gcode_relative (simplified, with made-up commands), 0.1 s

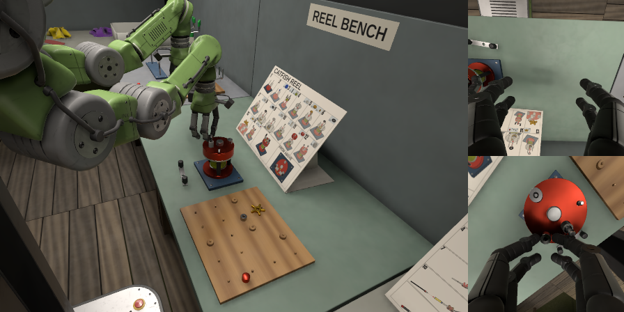R 456 195 130, 0 0 -100, -70 -71 0, 18, tips 18 -17 147, 18 17 146, -18 16 146, -18 -16 146. L 446 401 203, 0 0 -100, -1 100 0, 108, tips 18 62 147, 18 -62 146, -18 -62 147, -18 62 147. Base. Camera 191 -527 588, 38 73 -57, 90 -42 6

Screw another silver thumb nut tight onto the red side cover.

T1 G91 G1 X-0.3 Y0.6 Z0.0 A-0.1 B0.0 C-1.2 S14.6
T1 M100 (thumb) 0.0 2.5 0.1
T1 M100 (index) 0.0 -2.0 0.1
T1 M100 (middle) 0.0 -1.5 0.6
T1 M100 (ring) 0.0 1.4 0.6
